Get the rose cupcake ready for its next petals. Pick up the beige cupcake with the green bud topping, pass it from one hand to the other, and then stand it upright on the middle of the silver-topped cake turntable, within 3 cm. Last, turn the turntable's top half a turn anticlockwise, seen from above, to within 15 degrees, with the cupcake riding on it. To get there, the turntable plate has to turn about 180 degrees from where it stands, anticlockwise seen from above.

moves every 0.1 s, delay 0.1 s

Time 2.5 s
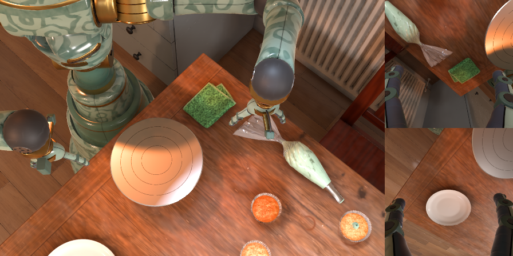C568 R435694310500600500600500505083t500451596i500549597e374659321 L530691331500600500400500495083t500550596i500451597e538670390

R499499501 L499499501
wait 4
Le500501498
hold
Le500500499
Le500499499
Le500499499
Le500500499
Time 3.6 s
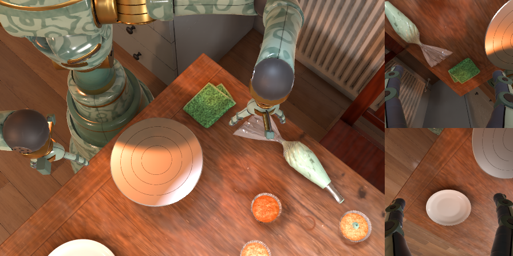C568 R435694310500600500600500505083t500451596i500549597e374659321 L530691331500600500400500495083t500550596i500451597e538670390

R501500501500502499500 L502501499498499499500e500501500
R505501501501505498500 L507503496496497498500
R510502501502509497500 L514506493493495496500
R514503501502513495500 L520510490489493494500
R516504502503516494500 L524513488487492494500
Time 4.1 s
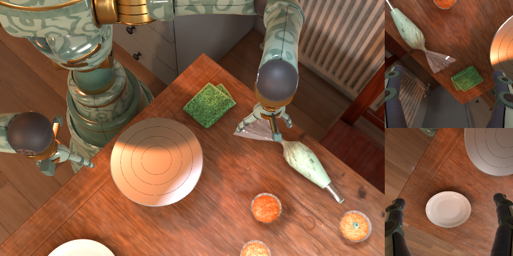C568 R440695310504600502600496492083t500450596i500549597e376660320 L536694328506599490401505488083t500550596i500451597e538672392

R518504502503517494500 L526514486486491493500
R519505501503518494500 L527515485486490493500
R519505500503518494500e507504498 L527516485485490492500e495541493
R519505501504518494500 L526517485485490492500e494546492
R519504502504518494500 L526522478482490491500e493545489
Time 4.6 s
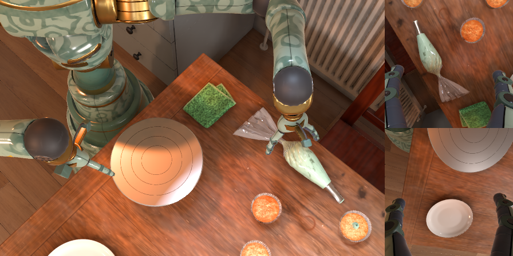C568 R450698310516599505591487460083t500450596i500549597e381663319 L551701322520594471405511470083t500550596i500451597e537680395

R519505501503518493500 L527527472481489491500e493537490
R519505500503518493500 L525523478483490492500e495520495
R519504502503518494500 L524520485485490492500
R519504502503518494500 L523520486485491492500
R519505501503518494500 L523522486485490492500
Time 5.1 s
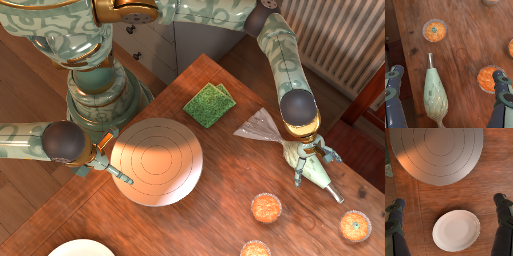C568 R462701310529596504570481431083t500450596i500549597e387665319 L566714310541576451415513449083t500550596i500451597e534692392

R519505501504518494500 L523523486485490493500
R519505502504518493500 L522524487485490493500
R519505502503518493500 L521525487486490492500
R519504502503518494500 L520525487486490492500
R519504501503518494500 L519526487485491492500
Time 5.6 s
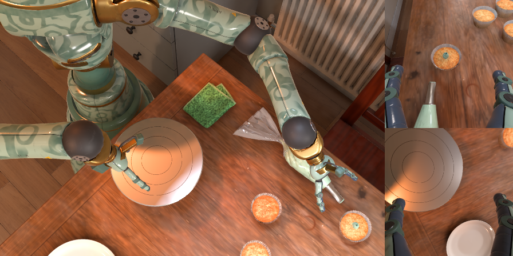C568 R473704311540592499541481411083t500450596i500549597e392669319 L579727302561555443428508431083t500550596i500451597e529704386

R518504501503517494500 L516527488486491493500
R516504502503516494500 L514525490487491494500
R513503502502513495500 L511522492490493495500
R511502502502510496500 L508518494494496496500
R507501501501507498500e508499501 L506514496
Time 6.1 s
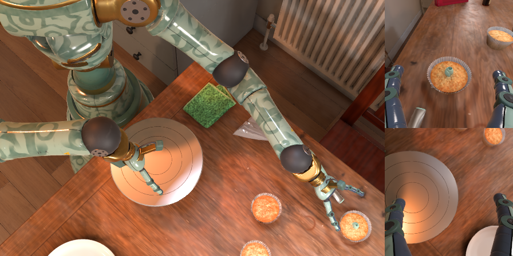C568 R481706311547588492514483403083t500450596i500549597e398671320 L586740296573537442438500422083t500550596i500451597e518715372

R504501501501505499500e505498501 L504509497
L502504499
hold
hold
R499499501
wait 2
L498497503
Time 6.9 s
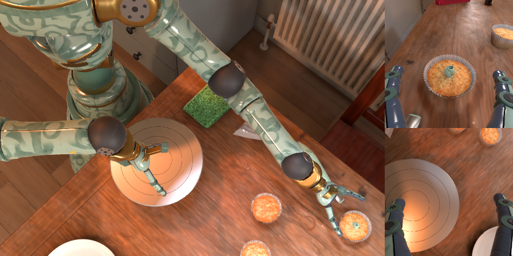C568 R483706311548587490510484402083t500450596i500549597e399670320 L588743295573536442438500421083t500550596i500451597e517715368

L497496503
hold
hold
hold
R499498502
Re501503500 L499497502e503502501
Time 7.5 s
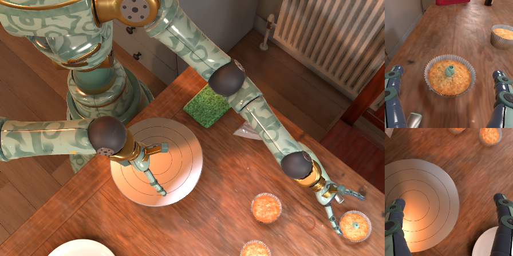C568 R483706311548587490510484402083t500450596i500549597e399670320 L587743296573536442438500421083t500550596i500451597e517715369

Re501505499 Le505507503
Re501507499 Le506511504
Re501508498 Le506512504
R499498501e501509498 Le507513504
Re502510498 Le507514504
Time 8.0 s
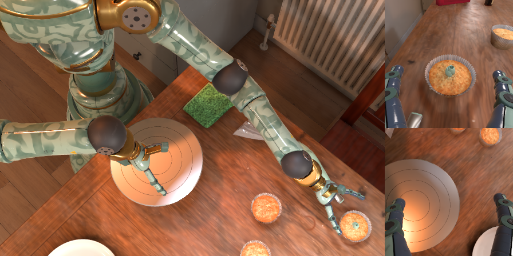C568 R483706311548587490510484402083t500450596i500549597e399674319 L588742296573536442438500421083t500550596i500451597e520721373

Re502511498 Le507514503
R499499501e502510498 L499498501e507513502
Re502509499 Le506511501
Re501507499 L499499501e504509500
R499500501 Le502506499
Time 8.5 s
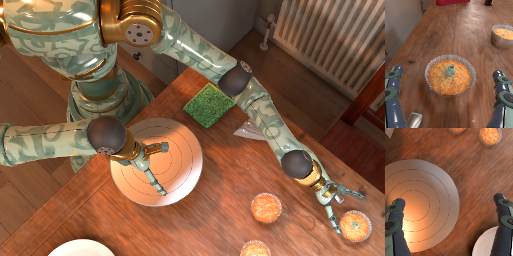C568 R483706311548587490510484402083t500450596i500549597e400678319 L588743296573536442438500421083t500550596i500451597e523727375

hold
hold
L498499501
hold
hold
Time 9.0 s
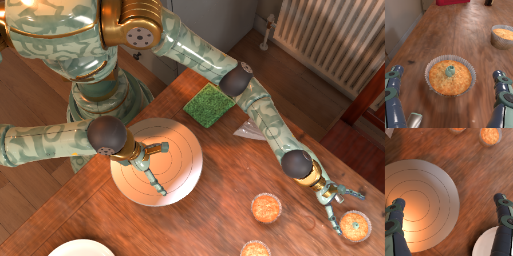C568 R483706311548587490510484402083t500450596i500549597e400679318 L587743296573536442438500421083t500550596i500451597e523728375

L501506499
L503513496499500500500
R498499501 L506519493
L508522492
L508520493
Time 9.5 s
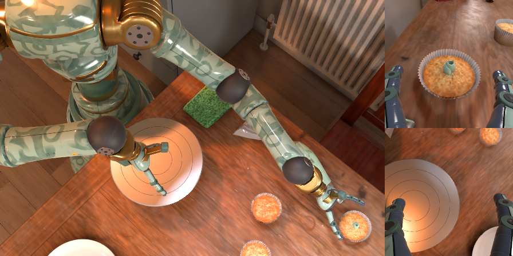C568 R483706311548587490510484402083t500450596i500549597e400679318 L590750293573536442438500421083t500550596i500451597e521729368

L506516494
L505510497
L502506498
L500502500
hold
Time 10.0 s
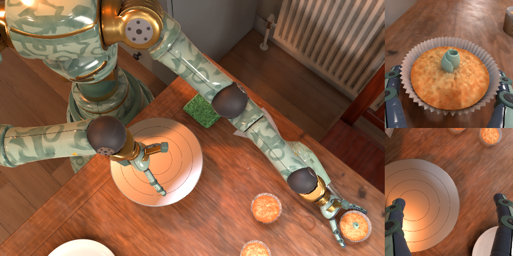C568 R483706311548587490510484402083t500450596i500549597e400679318 L593756290573536442438500421083t500550596i500451597e519726360

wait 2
Lt500494500i500512500
Lt500491502i500519501
Lt500490501i500519499
Lt500490501i500512499
Lt500491500
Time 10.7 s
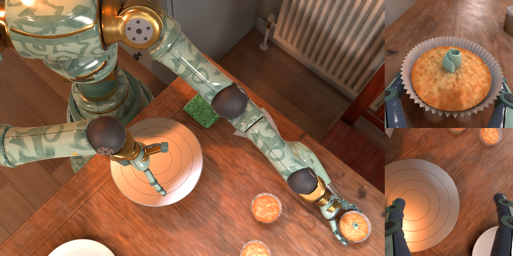C568 R483706311548587490510484402083t500450596i500549597e400679318 L593756290573536442438500421058t500539598i500470597e519726360

Lt500491499
Lt500491498
hold
hold
hold
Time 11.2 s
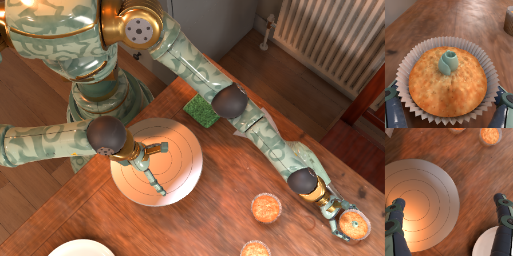C568 R483706311548587490510484402083t500450596i500549597e400679318 L593757290573536442438500421049t500530596i500469597e519726360

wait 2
R500500502500502499500t500504500i500495500 L497492502
R501500502500504498500t500505500 L496484502
R502500502501505498500t500505500 L493475503
R503501502501507498500t500510502i500485502 L491469503500501500500e510499519
R504501502501508497500t500501500i500499500 L488465504500506500500e516492525
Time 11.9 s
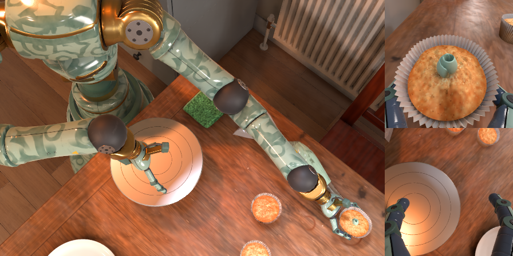C568 R484706311549586488504485401077t500456597i500544597e400679319 L592749291573536442438500421049t500529596i500469597e522727367

R504501503502508497500t500509501i500484501 L485463505500512500500
R504501503502509497500t500496499i500506499 L480462506500517500500
R504501503501509497500t500496499 L475462507500519500500
R504501502501509496500i500510498 L469465508500520500500
R503501502502508496500 L465470509500520500500
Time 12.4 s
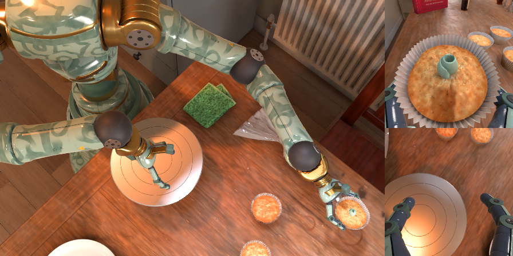C568 R487707312551584483487487402072t500457597i500541598e402679319 L582730293556536425420500440049t500529596i500469597e532715385

R503501502502508497500i500502499 L460477509500519500500
R504501503501509497500 L457483510500519500500
R505501503501509497500 L457489511500520500500
R504501503501509497500 L456494511499520500500e500493519
R504501502502509497500 L456498510500519500500
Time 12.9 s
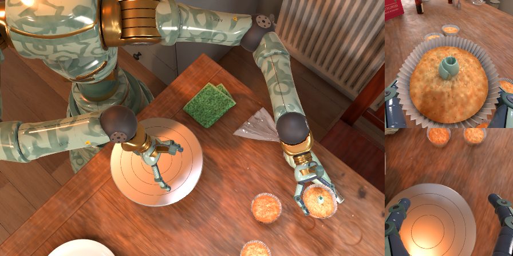C568 R489708312553582477471492405077t500456596i500544597e404680319 L560721297526536410404500472049t500529596i500469597e534708398

R504501502502509497500 L455499510500519500500
R504501502501508497500 L455500510500519501500
R504500503501508497500 L456500511500519500500
R504500503501508497500 L456501510500519500500
R503501502501508497500 L455501510500520500500
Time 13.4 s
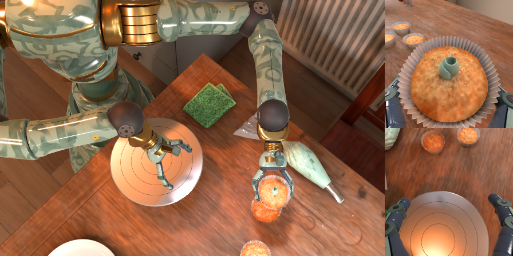C568 R492709313553580471456497410077t500456596i500544597e407680320 L536721301493536407400500507049t500529596i500470597e533708405

R502501502501506498500 L455502510500520500500
R501500502501504499500e504498502 L456502510500519500500e499503500
R500500501501503499500 L459502509500517500500e500502498
R500499501 L463502508500516500500e500503496
L469502506500512500500e501501496
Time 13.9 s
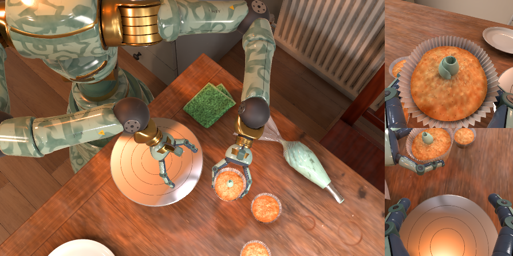C568 R493710313552579468448500415077t500456596i500544597e408680321 L513723306463536414408500540049t500529596i500470597e532710406

L476501505500508500500
L483501505
L489500504
L494499502
hold
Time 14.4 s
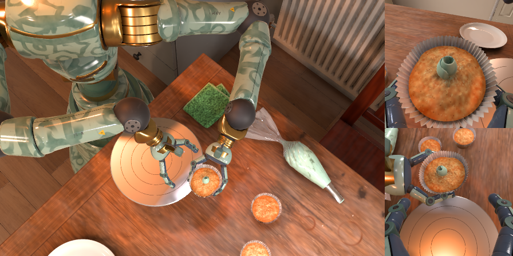C568 R494710313552579468448500415077t500456596i500544597e408680321 L503724308454536419413500549049t500529596i500470597e532709405

hold
hold
hold
L499499501
R498499502 L499500501
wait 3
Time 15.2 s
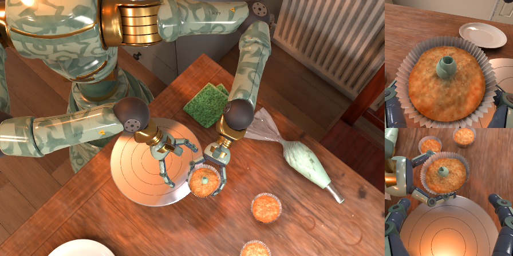C568 R493710314552579468448500415077t500456596i500544597e408680321 L503725307454536419413500549049t500529596i500470597e532709405

R503504500
R507511498
R511516496
R512518495
R512518495
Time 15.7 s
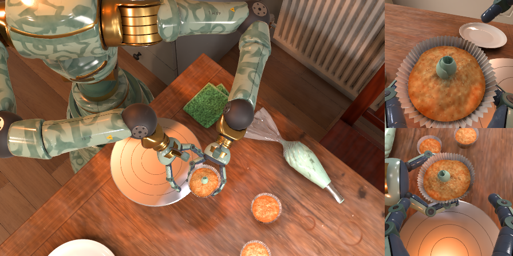C568 R498716312552579468448500415076t500457597i500544597e412684322 L503725307454536419413500549049t500529596i500470597e532709405

R512518495
R511517495 L499498500
R508514497 L499498500500500500500
R505510498
R503507499
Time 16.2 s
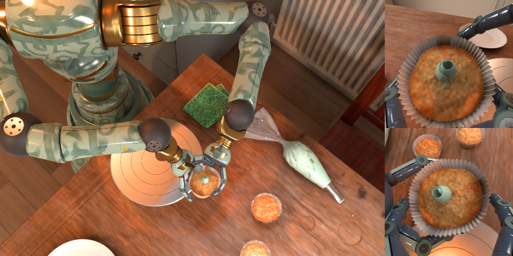C568 R503724309553579468448500415076t500456597i500544597e417689324 L503725307454535418413500549049t500529596i500469597e532710405

hold
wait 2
Rt500513500i500487500
Rt500514500i500486500
Rt500512500
Rt500507500
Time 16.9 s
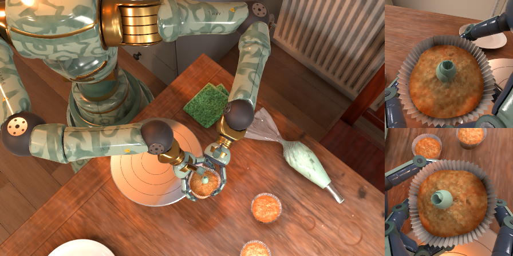C568 R504724309553579468448501415059t500465596i500534597e418689324 L503725307454535418413500549049t500529596i500469597e532710405

hold
hold
hold
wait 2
L499499501t500507500i500495500
L499500501t500517500i500485500
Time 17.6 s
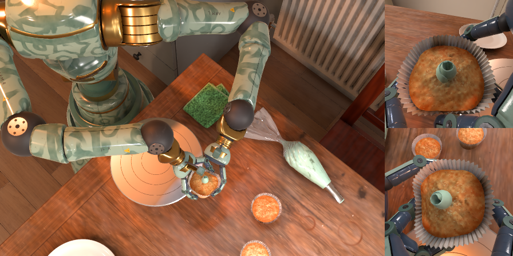C568 R504724309553579468448501415055t500467596i500533597e418689324 L503725307454535418413500549050t500530596i500469597e532710405

Lt500518499i500484499
L500499502t500514498i500490499
L502498506i500499500
L504495511t500502499
L508492517
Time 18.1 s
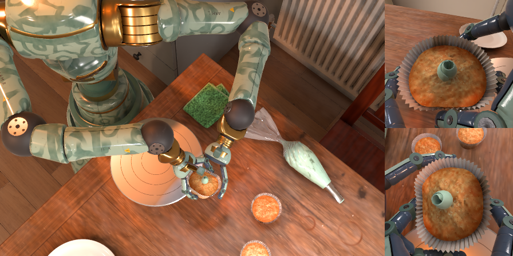C568 R504725309552579468448500415054t500468596i500533597e418690324 L504725309454535418413500549083t500550595i500455597e531711408

L511490522t500496501
L513488525t500494502i500501500
L512488525
L509490520t500496501
L506493514
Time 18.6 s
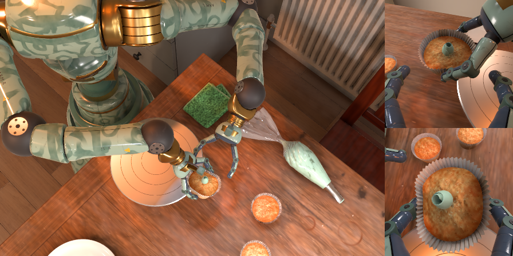C568 R504725309552579468448500415054t500468596i500533597e418689324 L510719320454536418413500549076t500544596i500457597e524716418

L503496508t500499500
hold
hold
hold
R491499507e494496497 L505498499500497500500
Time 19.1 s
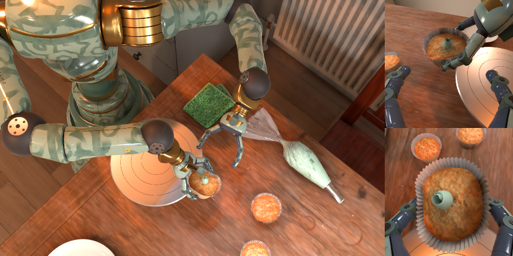C568 R504725309552579468448500415054t500468596i500533597e418690324 L512718323454536419413500549075t500543596i500457597e523717419

R482498513 L511496498500493500500
R475498517 L517494497500489500500
R472500520 L522493496500487500500
R471501521 L527492495500484500500e505490500
R470502520500501500500 L529492494500483499500e506490499
